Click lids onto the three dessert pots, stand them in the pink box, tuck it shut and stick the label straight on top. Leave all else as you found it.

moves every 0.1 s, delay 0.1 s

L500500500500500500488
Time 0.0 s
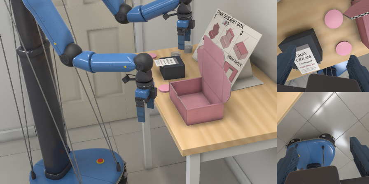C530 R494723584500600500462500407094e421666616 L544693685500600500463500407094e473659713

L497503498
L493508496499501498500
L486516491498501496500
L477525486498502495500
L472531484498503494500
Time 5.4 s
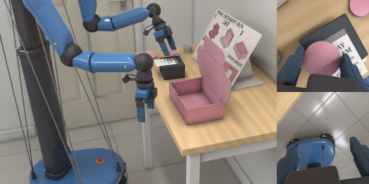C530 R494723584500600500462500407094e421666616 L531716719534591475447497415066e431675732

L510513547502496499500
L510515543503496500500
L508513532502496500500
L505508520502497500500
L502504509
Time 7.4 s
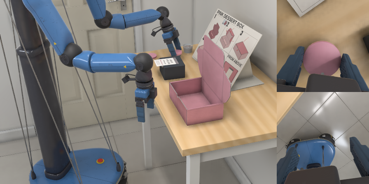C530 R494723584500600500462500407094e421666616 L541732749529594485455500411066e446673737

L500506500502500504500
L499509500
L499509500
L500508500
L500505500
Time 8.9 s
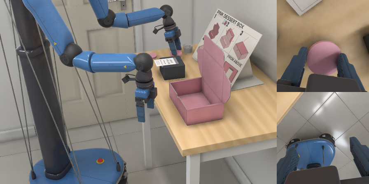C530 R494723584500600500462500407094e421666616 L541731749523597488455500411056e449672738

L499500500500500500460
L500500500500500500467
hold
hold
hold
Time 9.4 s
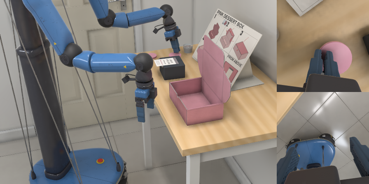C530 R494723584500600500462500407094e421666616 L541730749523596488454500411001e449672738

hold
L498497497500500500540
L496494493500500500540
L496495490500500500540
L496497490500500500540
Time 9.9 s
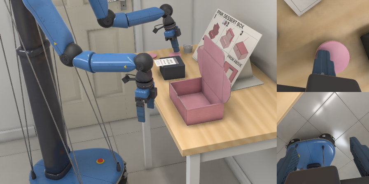C530 R494723584500600500462500407094e421666616 L540729747523597488455500411000e448672737

L496498491500500500540
L497498492500500500540
L498499495500500500540
L499501499500500500536
L500506500
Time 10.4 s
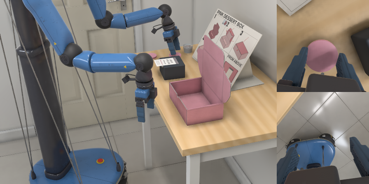C530 R494723584500600500462500407094e421666616 L539728743524597489455501411061e446673736

L500512500
L500514500
L500513500
L500508500
hold
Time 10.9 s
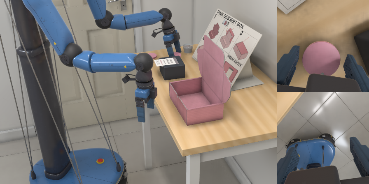C530 R494723584500600500462500407094e421666616 L539734743523597489455500411082e446673736

hold
L499499500500500500460
L499499500500500500460
L500500500500500500460
hold
L500499500500500500460
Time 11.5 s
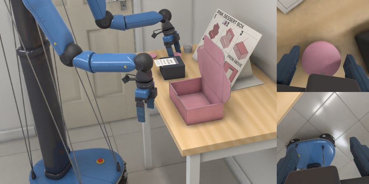C530 R494723584500600500462500407094e421666616 L538735743523597489455500411074e446673736

L500499500500500500490
L500500501500500500490
L500500501500500500490
hold
hold
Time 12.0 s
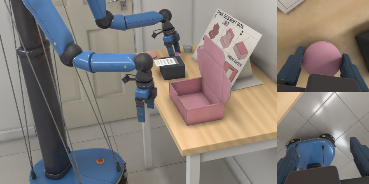C530 R494723584500600500462500407094e421666616 L539735743523597489455500411066e446673736

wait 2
L500502500
L500505500
L499508500
L499512500
L499515500
L500516500
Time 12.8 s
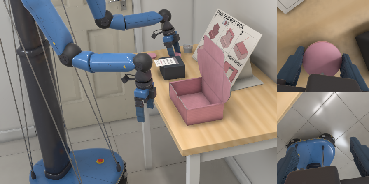C530 R493722584500600500462500407094e421666616 L539735743524596489455501411066e447672736

L500516500
L499515500
L499509500
L499503500500500502500
L499496500
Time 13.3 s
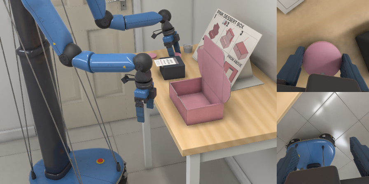C530 R494723584500600500462500407094e421666616 L539735743524596488455501411066e446673736

L499490500
L500490500
hold
L499498500
hold
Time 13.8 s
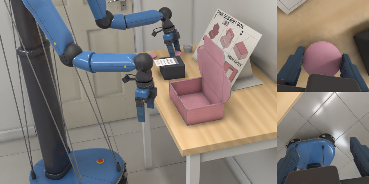C530 R494722584500600500462500407094e421666616 L538732743523597488455500411066e446673736

hold
L500503500
L500506500
L500507500
L499506500500500500516
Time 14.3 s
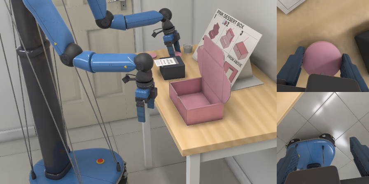C530 R494723584500600500462500407094e421666616 L539734743523597488455500411066e446673736

L499503500
hold
hold
L500501500
hold
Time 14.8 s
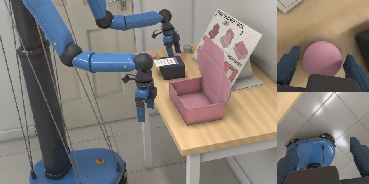C530 R494723584500600500462500407094e421666616 L538735743523597488455500411082e446673736

L500498500
L498491500
L497483499500501500500
L498472492499504500500
L499463482498506501500
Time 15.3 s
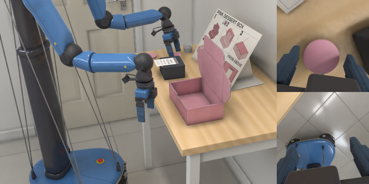C530 R494723584500600500462500407094e421666616 L538730742523597488453500412082e446673736

L503469467498508501500
L507480454498509500500
L508489449499509500500
L508494447499509500500
L507499447499509500500
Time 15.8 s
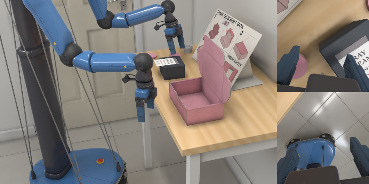C530 R494723584500600500462500407094e421666616 L540717720520596482440498420082e449672732

L507503448499508500500
L508508449500508500500
L507513450500509499500
L507517453501509499500
L506519457502508499500
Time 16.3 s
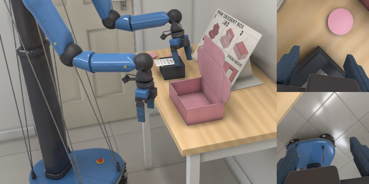C530 R494723584500600500462500407094e421666616 L544722692517596479427498431082e456670725

L505516468501506499500
L503511481500504499500
L501505492
L500501498
L500499500500500500500
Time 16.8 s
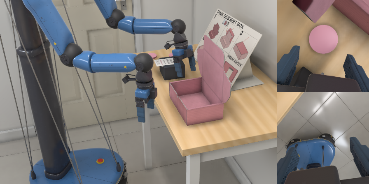C530 R494723584500600500462500407094e421666616 L546728679516597480422500437082e462667719

hold
L500501500
L503507496
L507514492
L509521489
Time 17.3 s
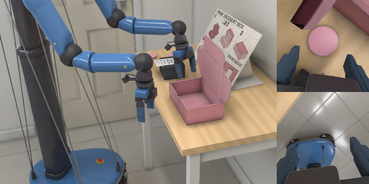C530 R494723584500600500462500407094e421666616 L547730678516597480422500437082e463666718

L510525489
L507522492
L504516495
L501508498
hold
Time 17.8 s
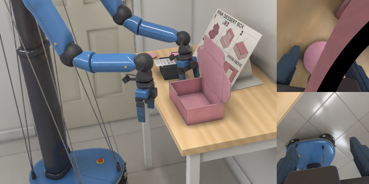C530 R494723584500600500462500407094e421666616 L551742673516597480422500437082e470661714

hold
L500500500500500500460
L500500500500500500460
L500500500500500500460
hold
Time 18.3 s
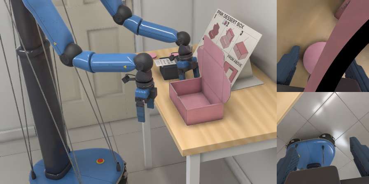C530 R494723584500600500462500407094e421666616 L551742673516597480422500437082e471661714

L500499500500500500460
L500499500500500500460
L500499500500500500490
L499500500500500500490
L500500500500500500490
L500500500
hold
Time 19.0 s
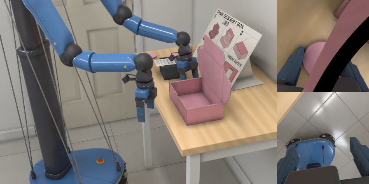C530 R494723584500600500462500407094e421666616 L551742673516597480422500437066e471661714

hold
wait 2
L500491501
L501482503500499500500
L507476515498496497500
L514474530496492495500
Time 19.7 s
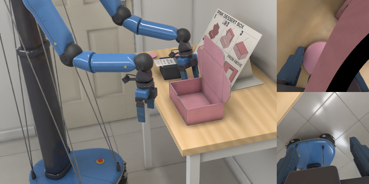C530 R494723584500600500462500407094e421666616 L552737675517596480423500436066e470662714

L519480541495489495500
L522487547495487495500
L519492551497485494500
L512494554499484495500
L504495555500484496500
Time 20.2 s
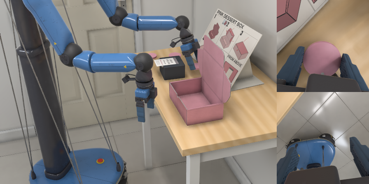C530 R494723584500600500462500407094e421666616 L562728699532592478440502420066e465666724

L498496555500486497500
L495497555500488499500
L495496555500489500500
L495496554500490500500
L496496554500490501500
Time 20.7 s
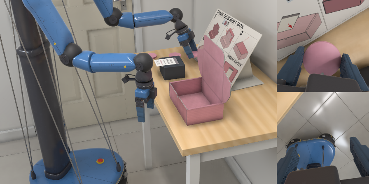C530 R494723584500600500462500407094e421666616 L561726730539591487462503408066e458669733

L496496554499489501500
L497496555499489501500
L498497554500490501500
L499498550500490501500
L499500538499492500500
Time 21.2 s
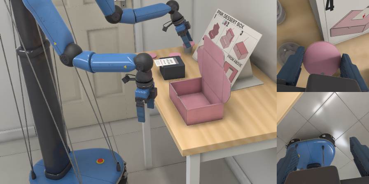C530 R494723584500600500462500407094e421666616 L559724760540591493481501402066e459668741

L500500525500495500500
L500500511
L500500502
hold
hold
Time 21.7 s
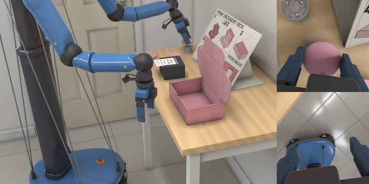C530 R494723584500600500462500407094e421666616 L559724770540592495487500401066e461667745

L499502507
L498505513
L498511513499499499500
L500515509
L501513504500500500500
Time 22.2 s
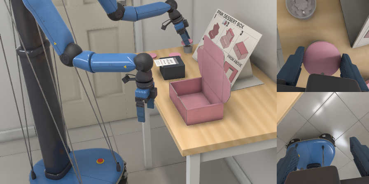C530 R494723584500600500462500407094e421666616 L559728774541591495488499401066e461667747

L501508500
L503504499500500501500
L504502499500500502500
L503502500501500506500
L502502500501500509500
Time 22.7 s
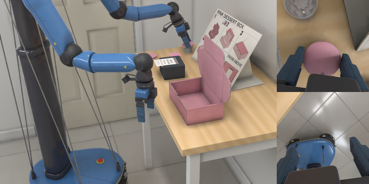C530 R494723584500600500462500407094e421666616 L560732774538592495488499401066e464665748

L501503500501500509500
L501504500501500508500
L500506500
L499508500
L498511499
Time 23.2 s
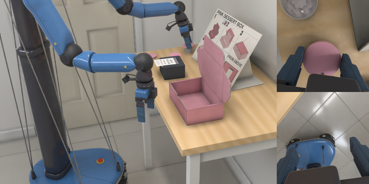C530 R494723584500600500462500407094e421666616 L561733775526596497488500401066e472660749

L498514499500500501500
L498515500
L498514500
L498507499
L498501499
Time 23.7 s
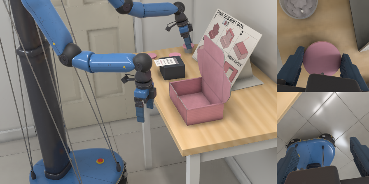C530 R493723584500600500462500407094e421666616 L561734774527596497488500401066e473660750

L499494499
L499489500
L499489500
hold
hold
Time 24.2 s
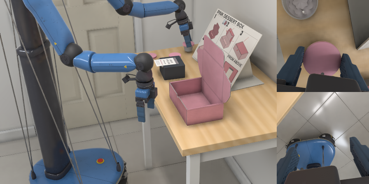C530 R494722584500600500462500407094e421666616 L561731774526597497488500401066e472661749

hold
hold
hold
hold
hold
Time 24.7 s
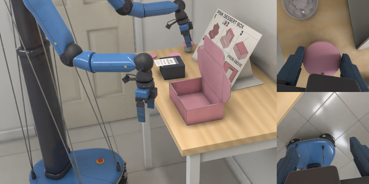C530 R494723584500600500462500407094e421666616 L561731774526597497488500401066e472661749

hold
L500503501
L500506501
L500507500
L500507500500500500516
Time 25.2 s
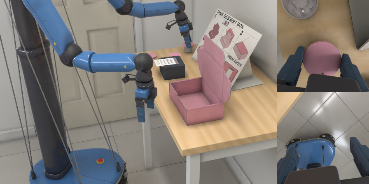C530 R494723584500600500462500407094e421666616 L561733775526597497488500401066e472660749

hold
hold
hold
L499499500
L498492500
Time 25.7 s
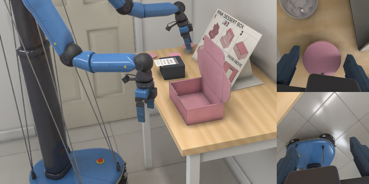C530 R494723584500600500462500407094e421666616 L561734775526597497488500401082e472660749

L494485500500501500500
L480480499500506500500
L465480497500510500500
L454488496500513500500
L448497495500515500500
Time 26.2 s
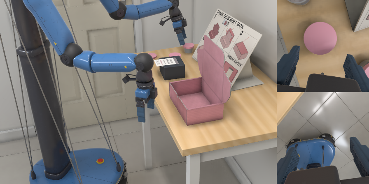C530 R494723584500600500462500407094e421666616 L550725774526596494477500403082e463666747

L446503494499515500500
L446505493499514500500
L447505493500514500500
L447505493500514501500
L447504493500513501500
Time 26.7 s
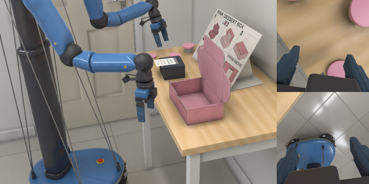C530 R494723584500600500462500407094e421666616 L520727771524596487452500412082e439674740

L450504494500512500500
L463503495500509500500
L477502497500506501500
L489502499500503501500
L497501500
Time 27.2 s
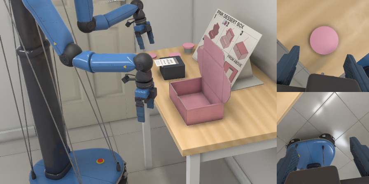C530 R494722584500600500462500407094e421666616 L500728768521596483437500422082e424675731

hold
hold
hold
hold
hold
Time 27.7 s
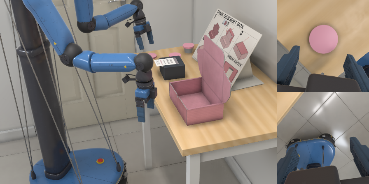C530 R494723584500600500462500407094e421666616 L500728768520596483437500422082e423675731

L499500499
hold
L500499500
hold
hold
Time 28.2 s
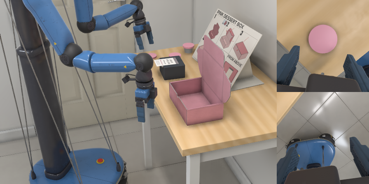C530 R494723584500600500462500407094e421666616 L500728768520596483437500422082e423675730

L502504498
L505509496
L510516493
L513521492
L510521493501501500500
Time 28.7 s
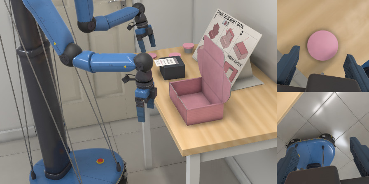C530 R494723584500600500462500407094e421666616 L503733766520597483437500422082e424675731

L506518495
L504514497
L502510498
L501505499
hold
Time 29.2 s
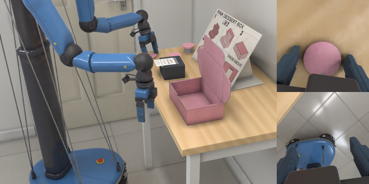C530 R494723584500600500462500407094e421666616 L506742763520597484436500423082e426675732

hold
L499500500500500500460
L499500500500500500460
L500499500500500500460
hold
L500500500500500500460
L500500500500500500460
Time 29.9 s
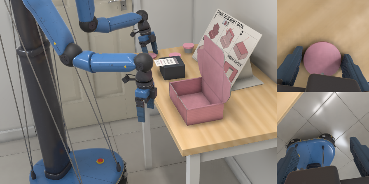C530 R494723584500600500462500407094e421666616 L506742763520597484436500423066e426675732

L500500500500500500490
L500500500500500500490
L500500500500500500490
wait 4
L500492500
L501483502500498500500
L505475513499491499500
L510471526499484497500
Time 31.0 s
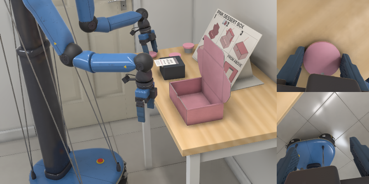C530 R494723584500600500462500407094e421666616 L506738764520597484437500422065e426675732

L514474538499480496500
L516479545499478496500
L517482548499477497500
L517484549500477497500
L517484549500477496500
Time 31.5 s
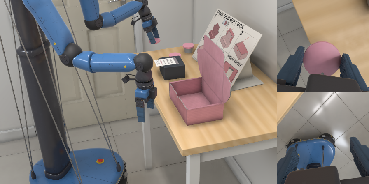C530 R494723584500600500462500407094e421666616 L514725784531595492471501404065e434675739

L516483548500478496500
L515483547500479496500
L513484544500480496500
L509488533500484497500
L506492521500490498500
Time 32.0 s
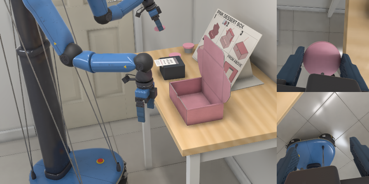C530 R494723584500600500462500407094e421666616 L522716811539592506513501401065e444671751

L503496510
L501498502500499500500
hold
hold
hold
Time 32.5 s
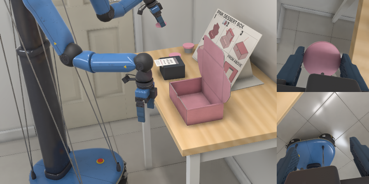C530 R494723584500600500462500407094e421666616 L524714817539592509522500402065e446670754

B503500500
B508499500
B514498500
B519498500
B524497500
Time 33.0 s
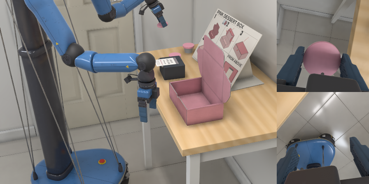C530 R497722582500600500462500407094e424666615 L528714815540591509522500402065e449670752

B527496500
B530496499
B533497499
B534496500
B535496500
